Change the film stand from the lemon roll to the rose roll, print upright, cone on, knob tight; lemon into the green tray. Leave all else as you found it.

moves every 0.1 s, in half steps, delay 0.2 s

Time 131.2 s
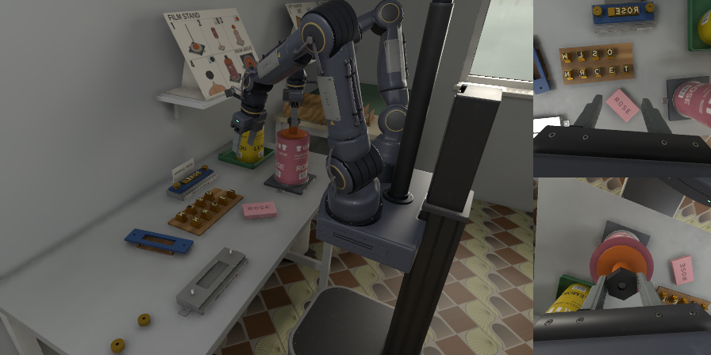C529 R525610556500600499483500402045e596521564 L480613506479596518562500578060e529518438

R499500502503568499500
R499500502503558499500
R501500503503548499500e497500501
R501500503503540499500
R501500503503530499500
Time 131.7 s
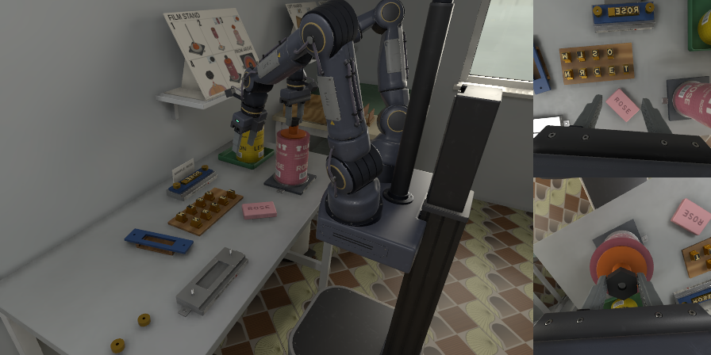C529 R525610555500600499421499438045e596520561 L480613506479596518562500578060e529518438

R501500503503524499500
R501500503503514499500
hold
hold
R501500503501522498500
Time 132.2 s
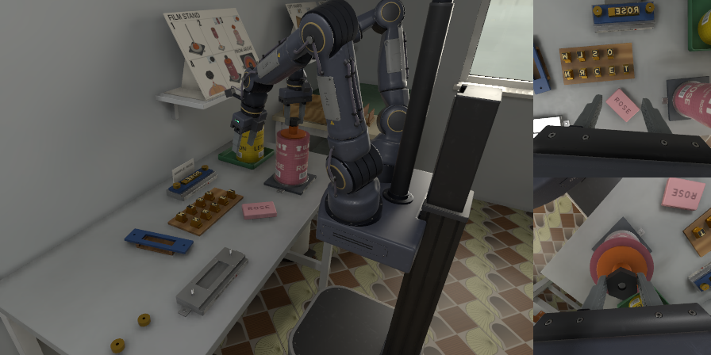C529 R525610555500600499408500460045e596519561 L480613506479596518562500578060e529517438

R501500503501542498500
R501500503501546498500
R501500503501542498500
R501500503501536498500
R501500503501530498500
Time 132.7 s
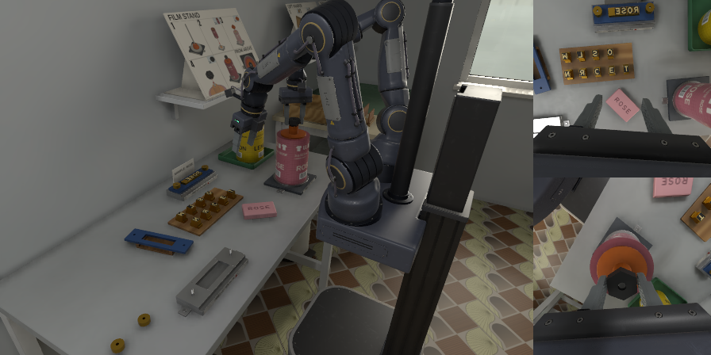C529 R524610555500600499402500481045e596519561 L480613506479596518562500578060e529517438

R502500501502520501500
hold
R502500501500506500500
hold
hold
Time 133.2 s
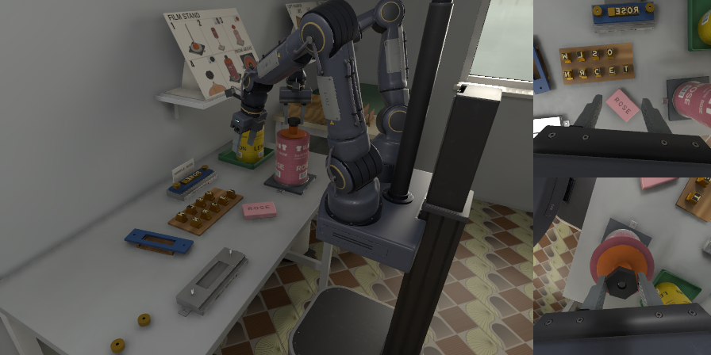C529 R524610556500600500400500499046e595519560 L480613506479596518562500578060e529517438

R502500501500506500518
hold
R502498501
hold
hold
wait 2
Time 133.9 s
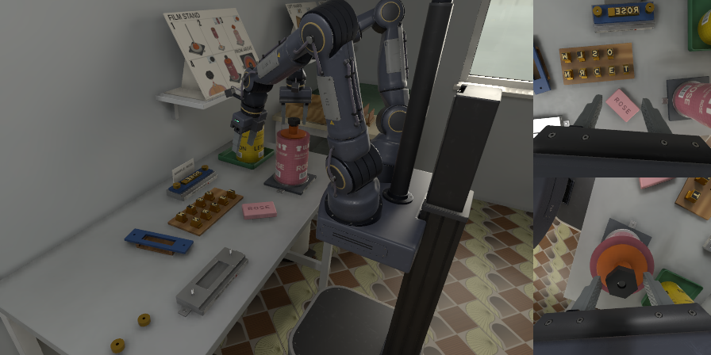C529 R524610556500600500400500501064e595519560 L480613506479596518562500578060e529517438

hold
R503496499
R503476499
R503454499
R502444505502502501500
R504448517502504501500
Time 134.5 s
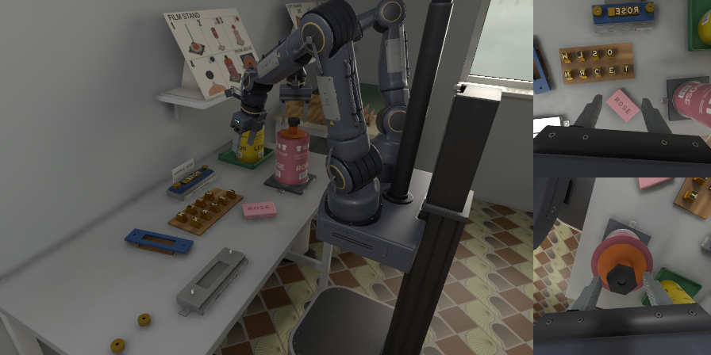C529 R524607556500600500400500501064e596519560 L480613506479596518562500578060e529517438

R509466533503508503500
R513488550504514506500
R518506567505520508500
R521518581507524511500
R524524590507526511500
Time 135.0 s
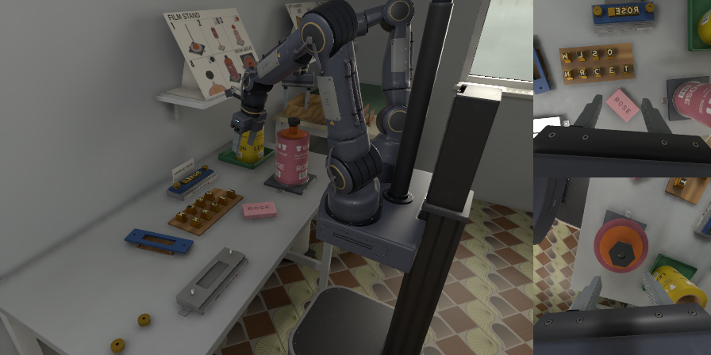C529 R526598565497600503401497510064e603518559 L480613506479596518562500578060e529517438

R525526599508526512500
R526526602511528511500
R525524599509528510500
R525524597508528512500
R525526597510528512500
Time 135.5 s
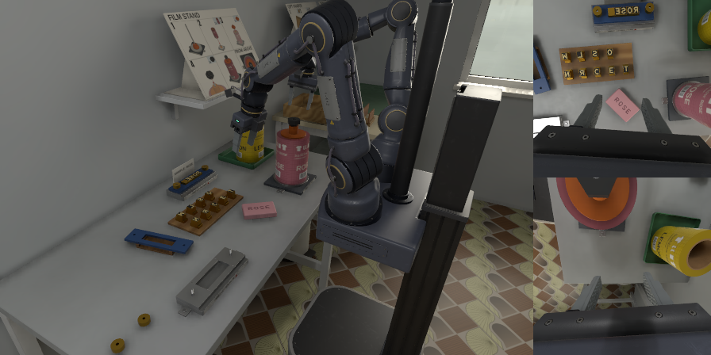C529 R531604589489599511406486532064e608518561 L480613506479596518562500578060e529517438

R523524592508526512500
R520520582507522509500
R516514564506518507500
R510508540504512506500
R508504518503506503500
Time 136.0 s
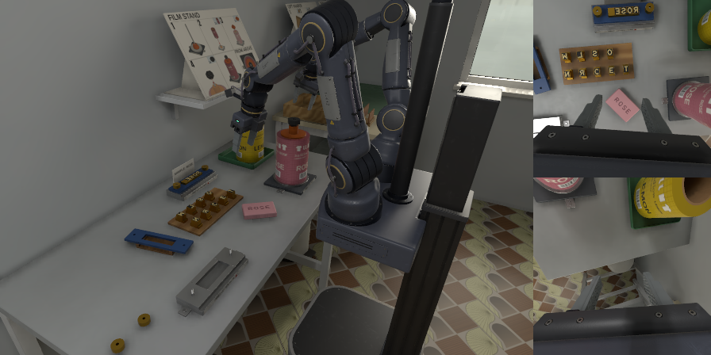C529 R537612617483596522420474553064e606520565 L480613507479596518562500578060e529517438

hold
R501498498
hold
hold
hold
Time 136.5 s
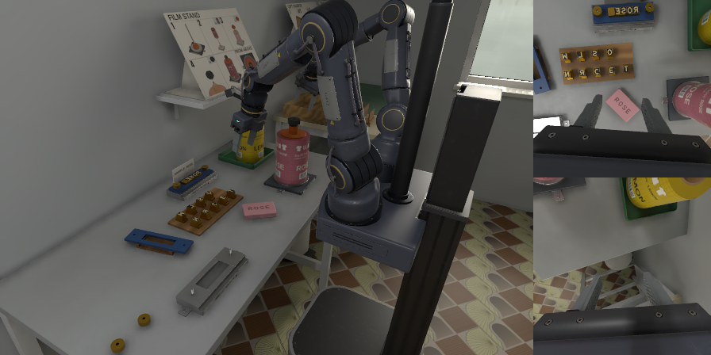C529 R538613621482595524422471556064e605520566 L480613506478596518562500578060e529517438

hold
hold
hold
hold
hold
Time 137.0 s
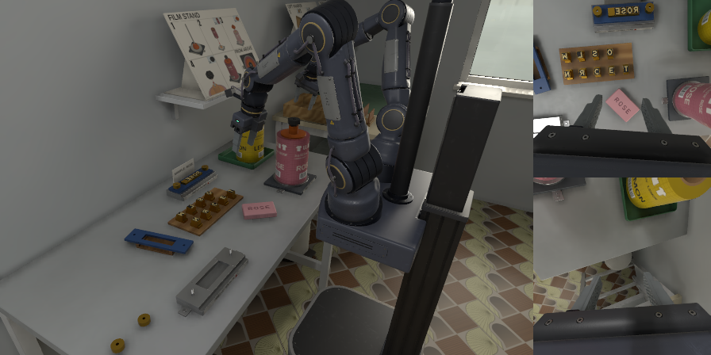C529 R538613621482595524422471556064e605520566 L480613506479596518562500578060e529517438

done
